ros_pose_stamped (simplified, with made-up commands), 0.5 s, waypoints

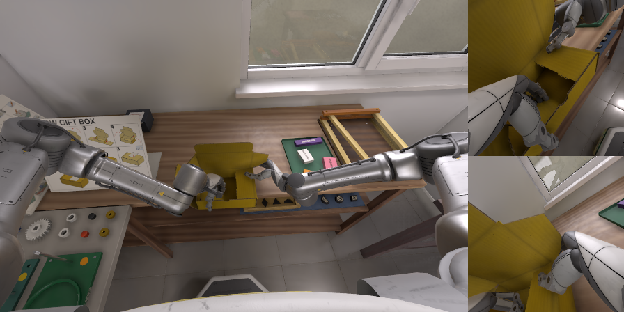R 551 -96 78, 20 91 -36, 97 -24 -8, 27, tips 16 35 132, 24 76 134, 7 80 135, -11 92 131. L 461 37 27, -24 0 -97, -89 41 22, 77, tips 11 -2 134, 24 -93 135, 7 -97 133, -11 -95 131. Base. Camera 128 -7 703, 63 -5 -78, -8 -100 0
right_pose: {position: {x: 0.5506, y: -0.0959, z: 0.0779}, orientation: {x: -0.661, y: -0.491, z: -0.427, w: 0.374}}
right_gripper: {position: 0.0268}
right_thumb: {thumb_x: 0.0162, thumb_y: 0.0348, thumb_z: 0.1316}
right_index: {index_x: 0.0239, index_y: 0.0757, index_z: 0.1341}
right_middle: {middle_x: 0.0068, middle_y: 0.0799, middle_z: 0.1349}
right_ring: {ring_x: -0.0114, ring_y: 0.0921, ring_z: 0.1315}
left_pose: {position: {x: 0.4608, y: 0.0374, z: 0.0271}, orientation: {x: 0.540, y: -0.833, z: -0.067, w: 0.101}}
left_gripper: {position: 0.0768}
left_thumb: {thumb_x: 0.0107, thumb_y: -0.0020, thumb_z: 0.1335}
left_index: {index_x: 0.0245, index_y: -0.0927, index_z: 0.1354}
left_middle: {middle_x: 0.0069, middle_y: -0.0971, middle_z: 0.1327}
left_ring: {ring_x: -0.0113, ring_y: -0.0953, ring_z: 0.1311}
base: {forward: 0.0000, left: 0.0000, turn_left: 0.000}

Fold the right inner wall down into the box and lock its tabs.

right_pose: {position: {x: 0.5516, y: -0.0954, z: 0.0760}, orientation: {x: -0.660, y: -0.494, z: -0.426, w: 0.372}}
right_gripper: {position: 0.0337}
right_thumb: {thumb_x: 0.0141, thumb_y: 0.0272, thumb_z: 0.1339}
right_index: {index_x: 0.0243, index_y: 0.0776, index_z: 0.1356}
right_middle: {middle_x: 0.0069, middle_y: 0.0763, middle_z: 0.1352}
right_ring: {ring_x: -0.0115, ring_y: 0.0916, ring_z: 0.1315}
left_pose: {position: {x: 0.4594, y: 0.0410, z: 0.0195}, orientation: {x: 0.541, y: -0.829, z: -0.082, w: 0.115}}
left_gripper: {position: 0.0803}
left_thumb: {thumb_x: 0.0108, thumb_y: -0.0039, thumb_z: 0.1339}
left_index: {index_x: 0.0250, index_y: -0.0996, index_z: 0.1350}
left_middle: {middle_x: 0.0067, middle_y: -0.1001, middle_z: 0.1349}
left_ring: {ring_x: -0.0115, ring_y: -0.0956, ring_z: 0.1312}
